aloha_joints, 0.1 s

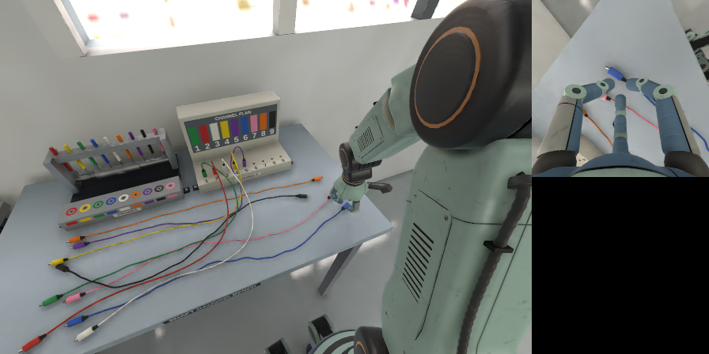R joints 29 11 127 -14 23 -124, 326 -243 59, 9 -25 -96, -30 92 -27, 20, tips 0 -18 147, 16 9 146, -15 9 146. Torso joints 233. Base. Camera 47 177 631, 62 -29 -73, -42 -91 0
[0.511, 0.188, 2.214, -0.251, 0.402, -2.165, 0.14, 0.000, -0.018, 0.147, 0.016, 0.009, 0.146, -0.015, 0.009, 0.146, 0.233, 0.000, 0.000, 0.000]

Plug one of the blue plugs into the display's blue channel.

[0.516, 0.203, 2.206, -0.243, 0.396, -2.171, 0.14, 0.000, -0.018, 0.147, 0.015, 0.009, 0.147, -0.016, 0.009, 0.147, 0.233, 0.000, 0.000, 0.000]
